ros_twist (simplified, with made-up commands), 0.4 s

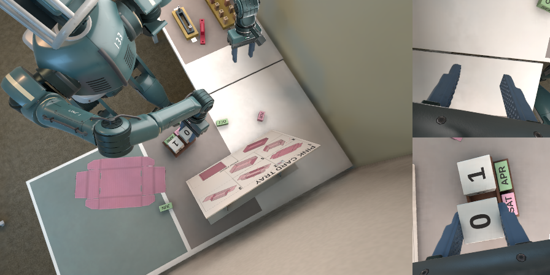R 390 34 91, -4 -38 -92, -100 10 0, 45. L 362 391 174, 21 -12 -97, -47 -88 1, 55. Base. Camera 612 -125 1038, -16 20 -97, 75 66 1

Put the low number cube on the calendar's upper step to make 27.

right_twist: {linear: {x: -0.001, y: 0.001, z: -0.017}, angular: {x: -0.03, y: 0.01, z: 0.01}}
right_gripper: {position: 0.038}
left_twist: {linear: {x: 0.000, y: 0.000, z: 0.000}, angular: {x: 0.00, y: 0.00, z: 0.00}}
left_gripper: {position: 0.055}
cmd_vel: {linear: {x: 0.000, y: 0.000}, angular: {z: 0.000}}
